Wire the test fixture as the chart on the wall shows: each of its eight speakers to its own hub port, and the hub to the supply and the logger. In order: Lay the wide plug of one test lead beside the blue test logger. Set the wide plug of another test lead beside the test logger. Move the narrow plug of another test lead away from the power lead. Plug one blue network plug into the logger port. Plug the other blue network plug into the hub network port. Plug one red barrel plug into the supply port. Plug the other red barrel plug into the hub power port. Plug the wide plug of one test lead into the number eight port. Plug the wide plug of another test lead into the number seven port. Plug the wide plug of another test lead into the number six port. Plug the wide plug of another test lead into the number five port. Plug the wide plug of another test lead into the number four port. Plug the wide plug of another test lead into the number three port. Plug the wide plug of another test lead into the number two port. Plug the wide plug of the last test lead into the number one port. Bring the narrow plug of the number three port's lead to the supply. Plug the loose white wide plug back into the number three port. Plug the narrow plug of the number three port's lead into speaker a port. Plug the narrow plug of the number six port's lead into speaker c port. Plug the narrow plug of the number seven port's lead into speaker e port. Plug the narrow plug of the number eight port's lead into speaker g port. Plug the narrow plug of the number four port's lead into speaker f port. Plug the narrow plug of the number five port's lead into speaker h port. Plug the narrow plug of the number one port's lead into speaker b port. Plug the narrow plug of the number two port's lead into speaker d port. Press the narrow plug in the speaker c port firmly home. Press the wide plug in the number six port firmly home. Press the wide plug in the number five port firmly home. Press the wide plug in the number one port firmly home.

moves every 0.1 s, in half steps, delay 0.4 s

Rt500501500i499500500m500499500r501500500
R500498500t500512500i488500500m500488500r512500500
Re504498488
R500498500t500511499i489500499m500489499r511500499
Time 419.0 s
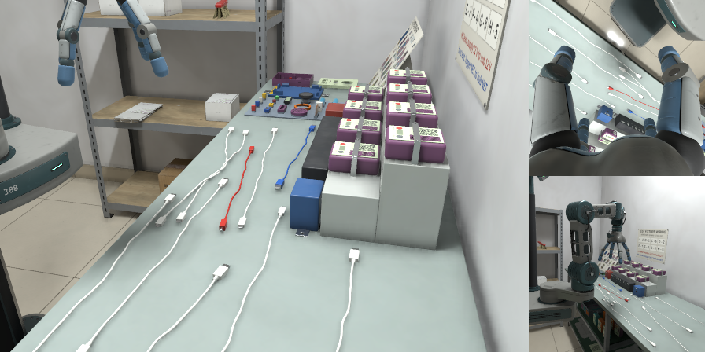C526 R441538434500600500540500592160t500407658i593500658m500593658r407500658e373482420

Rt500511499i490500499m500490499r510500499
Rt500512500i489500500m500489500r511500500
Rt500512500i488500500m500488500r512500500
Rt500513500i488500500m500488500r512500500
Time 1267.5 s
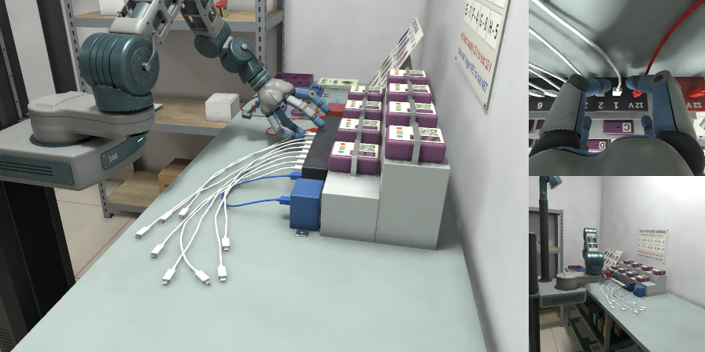C526 R528606541568571483566450556090t500474659i532500657m500583657r413500658e454507521

R500502500
R501502503
R501502503
R501504503
R501504503
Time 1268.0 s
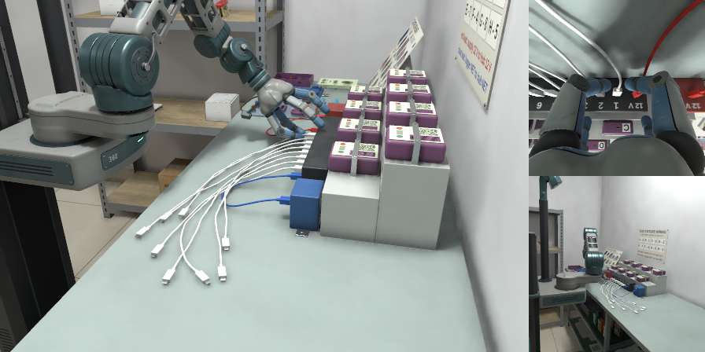C526 R528606541568571483566451557090t500474659i531500657m500583657r413500658e454507521

hold
hold
hold
Rt500512499i493500501
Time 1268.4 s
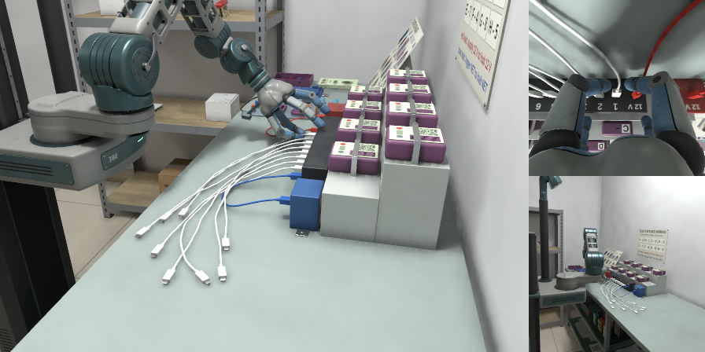C526 R528607541568571483566451557090t500474659i531500657m500583657r413500658e454507522

hold
Ri493500501
Ri493500501
Ri493500500
Rt500502500i491500499
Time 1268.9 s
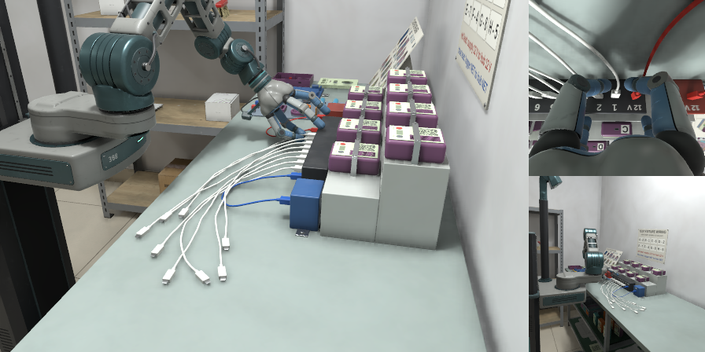C526 R528607541568571483566451557087t500477659i529500657m500583657r413500658e454507522

Rt500503500
Rt500503499
hold
Rt500502498i495500498
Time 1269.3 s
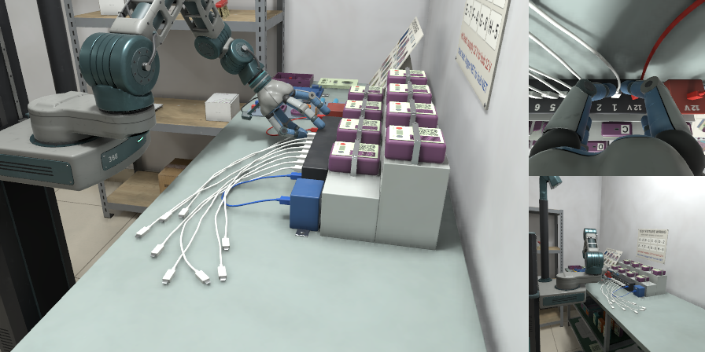C526 R528607541568571483566451557078t500485658i519500659m500583657r413500658e454507522

Rt500502498i492500497
Ri490500496
Rt500501499i489500495
Ri488500494
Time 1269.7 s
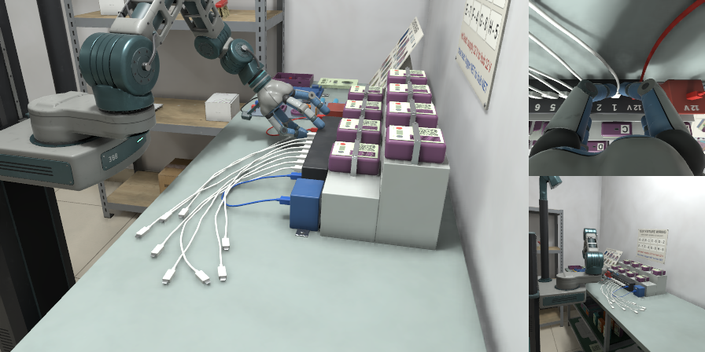C526 R528607541568571483566451557077t500487658i517500659m500583657r413500658e454507522

R504498497i488500493
R505498494t500501501i488500493
R508496493
R512496490
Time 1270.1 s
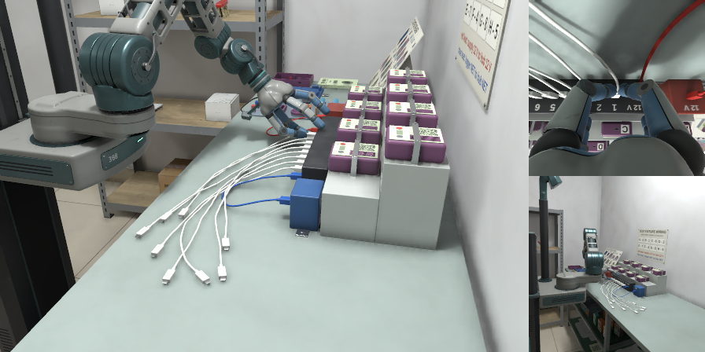C526 R528607541568571483566451557077t500487657i515500658m500583657r413500658e454507522

R516498490
R519500489501500498500t500502498i502500501
R522500491t500505497i503500503
R522500491t500507496i504500503
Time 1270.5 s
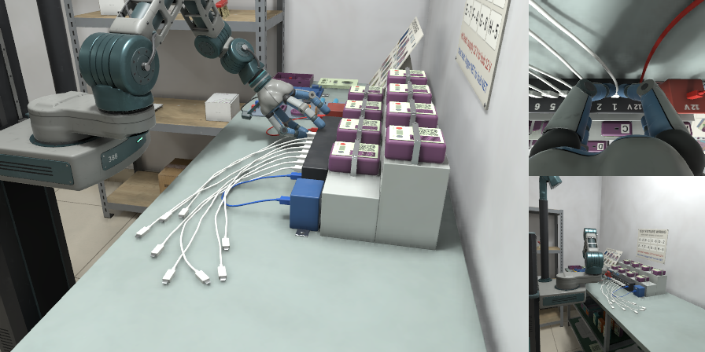C526 R528606541568571483566451557079t500485659i513500657m500583657r413500658e454507521

R517502493t500510495
R514498494t500512494i500500501
Rt500514494i497500499
hold
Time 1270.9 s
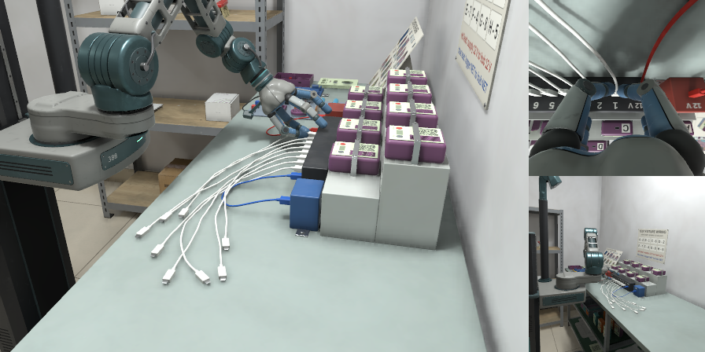C526 R530606540568571483566451557080t500483658i515500658m500583657r413500658e456507520

hold
R513498496
R511500497
R507500499
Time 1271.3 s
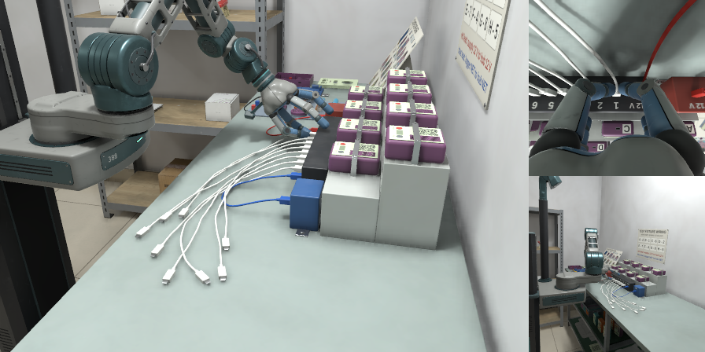C526 R530606540568572483566451557079t500485657i517500659m500583657r413500658e456507520

R504500502
R502498501
R501498503
hold
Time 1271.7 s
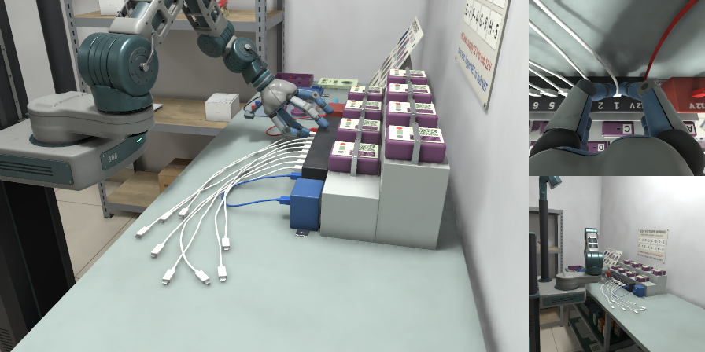C526 R530606540568572483566451557077t500486657i517500659m500583657r413500658e455507520

hold
Rt500487501i507500500
Rt500490498
R503500504t500490498i507500500
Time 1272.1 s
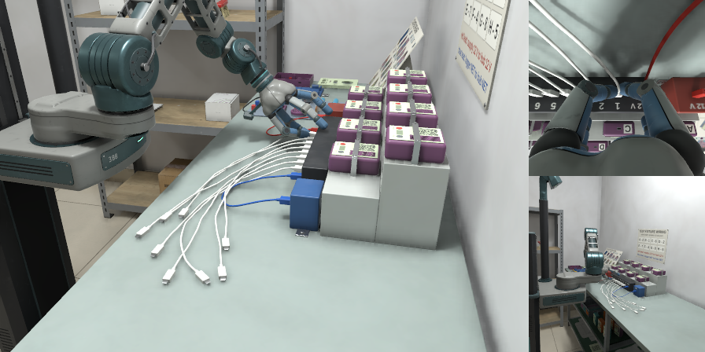C526 R529606539568571483566451557075t500489656i517500659m500583657r413500658e455507520

R500502500t500492499i505500499
Rt500496502i502500499
Rt500499503i500500499
hold
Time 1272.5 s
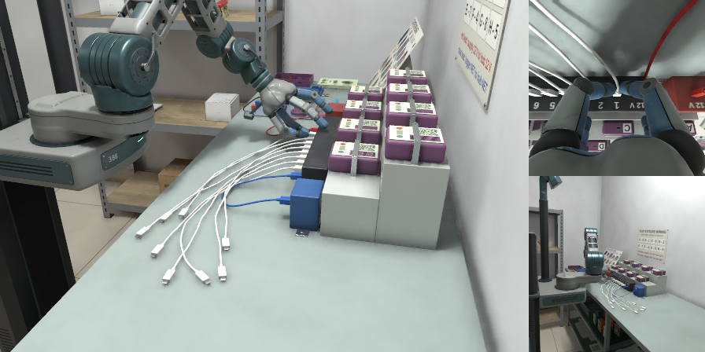C526 R530606540568571483566450557082t500481656i521500659m500583657r413500658e455507520

hold
hold
hold
R498494499
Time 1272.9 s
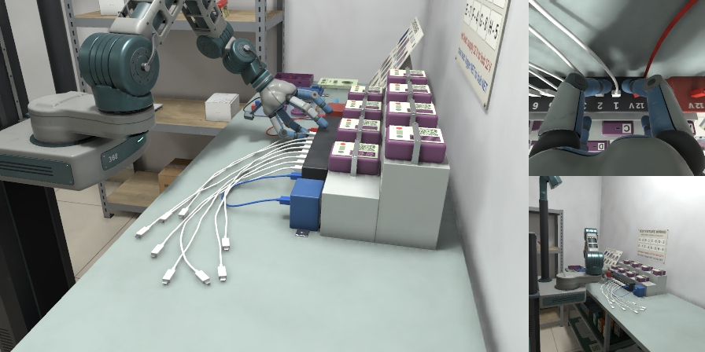C526 R530606540569571483566450557088t500475657i524500658m500583657r413500658e455507521

R496486500
R496478500501500507500
R499470502503500515500
R505468498508500529500
R510466498510500541500
R513466496512500547500
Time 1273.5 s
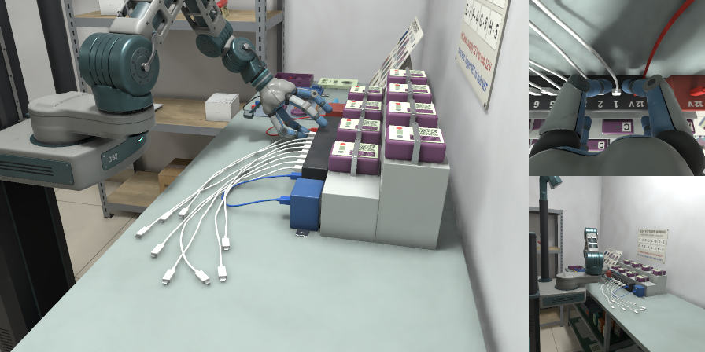C526 R529605540568571483566451557088t500476657i524500658m500583657r413500658e454505519

R515468497512500547500
R513476497509500536500
R510484498505500525500
hold
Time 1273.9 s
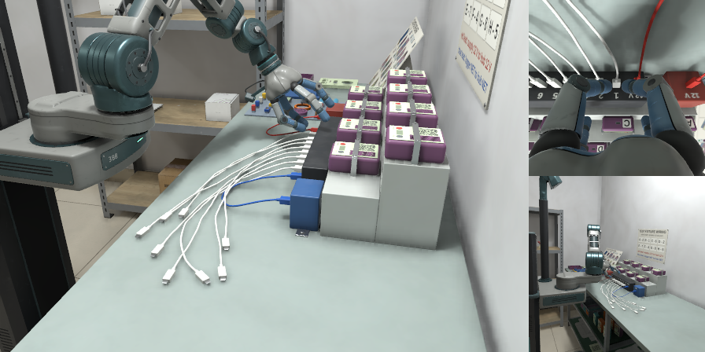C526 R530598540550586488576464554088t500476657i524500658m500583657r413500658e458498509

R503498499503500504500
R500498500
hold
R499500497t500502500i498500499m500494500r505500499
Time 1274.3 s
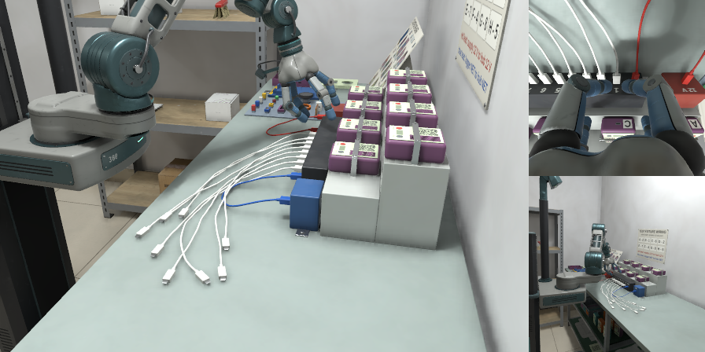C526 R531594540529595492583479552088t500476657i524500658m500583657r413500658e463498505

R494500486500502500500m500488500r511500499
R488498471500504500500m500488500r511500500
R477498448500510500500i499500500m500488500r512500500
R469498428498516499500m500488500r512500500
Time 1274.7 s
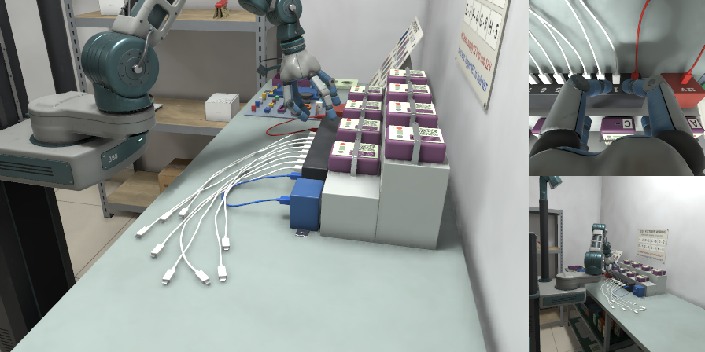C526 R531594540528596493583479552088t500476657i524500658m500583657r413500658e463498505

R464498412499522497500m500488500r511500500
R460498408499526497500m500488500r512500500e464482443
R459498405499530497500m500488500r512500500
R459500405496532498500m500488500r512500500
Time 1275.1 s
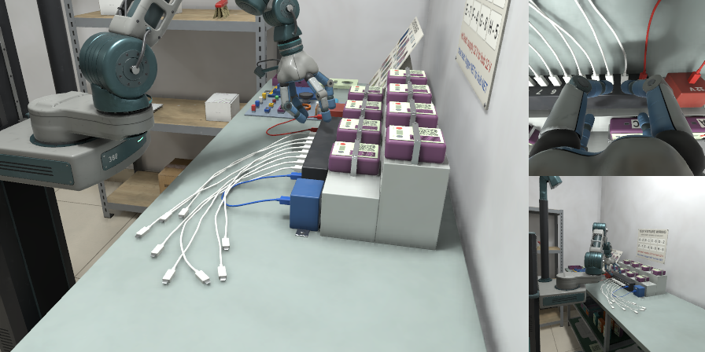C526 R528594532528596492585479548071t500478657i523500657m500568658r427500658e459495498

R460500408496532498500m500488500r512500500
R460500408498532499500m500488500r512500500
R460500403498534499500m500488500r512500500
R462500404496534498500m500488500r513500500
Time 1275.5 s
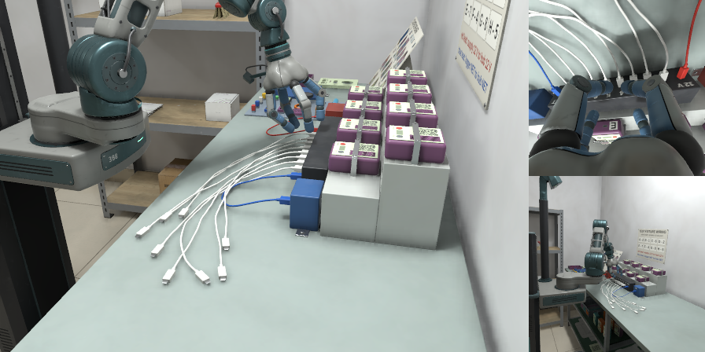C526 R520593514529595486592477533059t500478657i522500657m500556658r440500658e453492489

R461500406496532498500m500488500r513500500
R461500406496532498500m500487500r513500500
R461500406496532498500m500488500r513500500
R461500406496532500500m500494500r512500500
